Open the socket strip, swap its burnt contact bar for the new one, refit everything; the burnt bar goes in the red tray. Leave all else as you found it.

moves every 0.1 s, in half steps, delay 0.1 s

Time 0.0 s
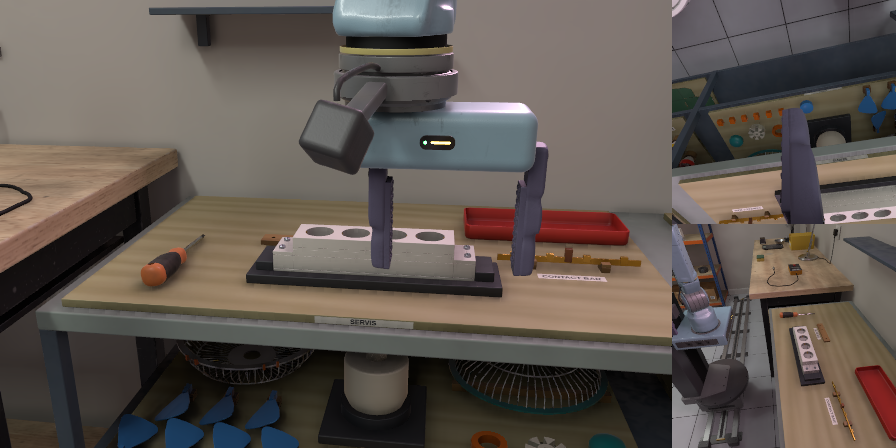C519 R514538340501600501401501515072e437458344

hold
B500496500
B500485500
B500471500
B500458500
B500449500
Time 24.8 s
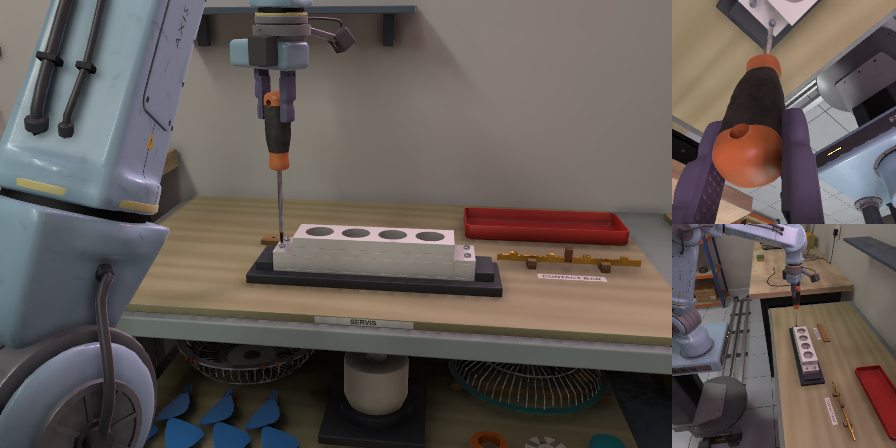C519 R487533451500600501566501425031e481466371

R488498497500596500500
R487500499500598500500
R487500502499598497500
R486500504499598497500
R486500508500598500500
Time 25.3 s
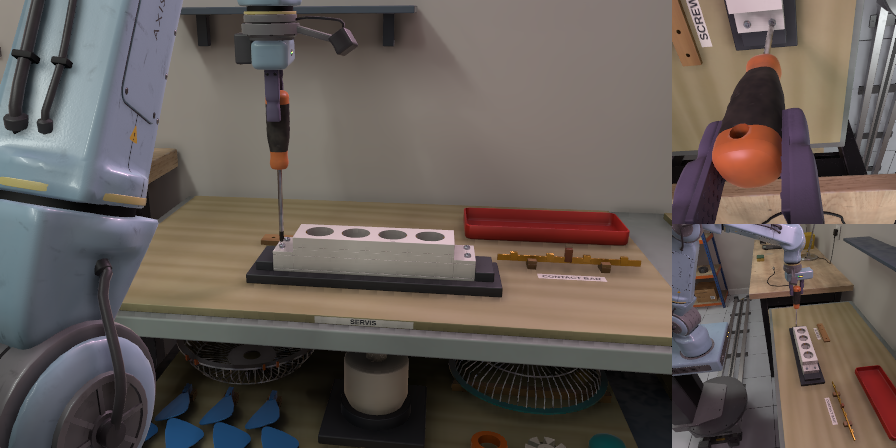C519 R483533450501600501480501402031e475465371

R489500510500600500500
R491500511500602500500
R495500513500602500500
R496500514500604500500
R498500515498604499500
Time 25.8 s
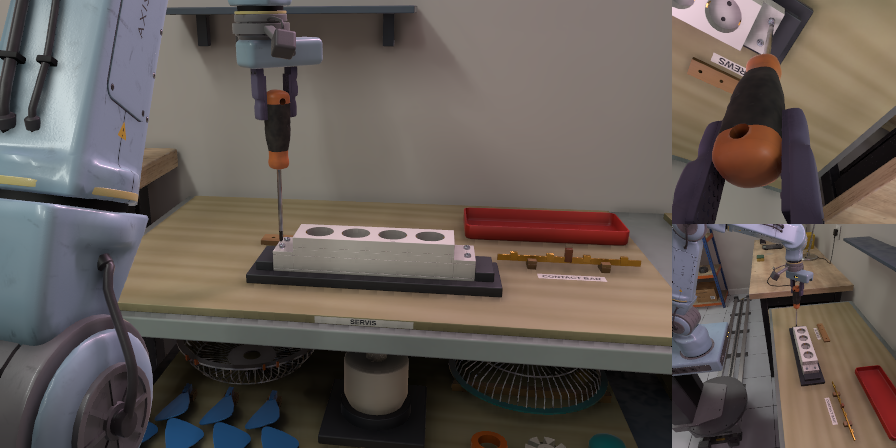C519 R481533453500600500408500460031e470466375

R501500514498606499500
R505500515500608500500
R509500512500608500500
R510500511498606499500
R511500509498608499500
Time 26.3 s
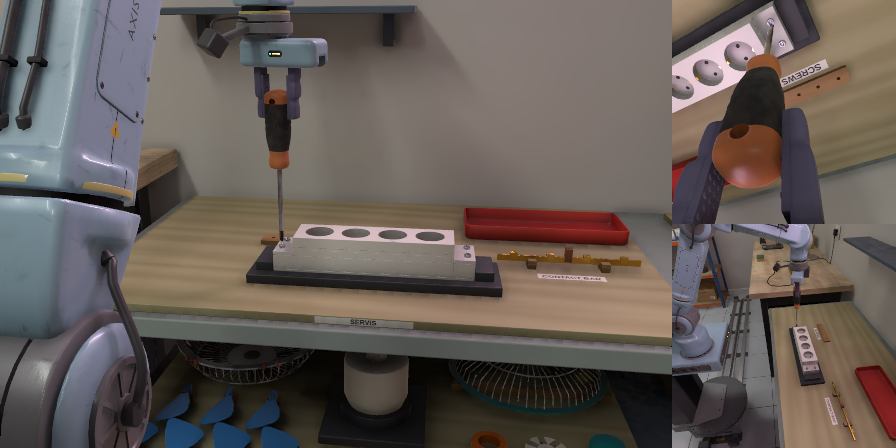C519 R482534457500600499418500557031e467468380

R513500505501608498500
R515500502501610498500
R516500500500610500500e494502506
R515500498500610500500e493502503
R513500494500606500500e488500500
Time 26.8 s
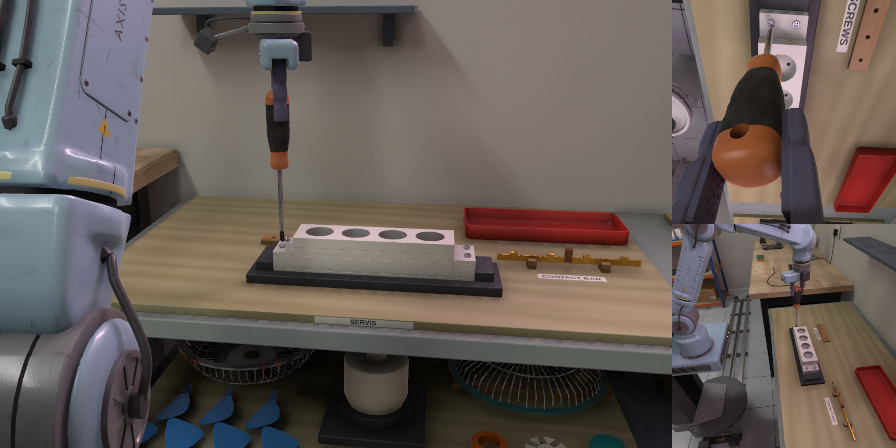C519 R486534458499600500507500600031e464469382

R510500492500606500500
R512500488500608500500
R508500486500608500500
R504498486500608500500
R502498485500606500500
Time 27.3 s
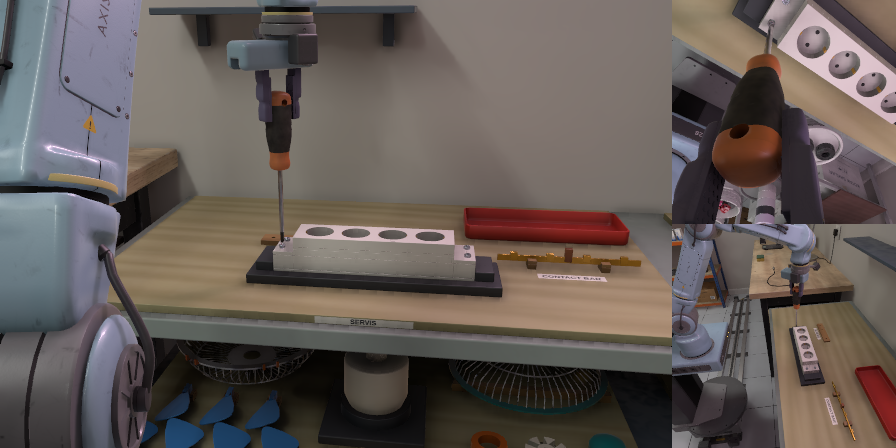C519 R489534455499600501589501546031e459469381

R500500484500608500500
R496500486501608498500
R491500488499608497500
R491500488500594500500
R497508493500552500500
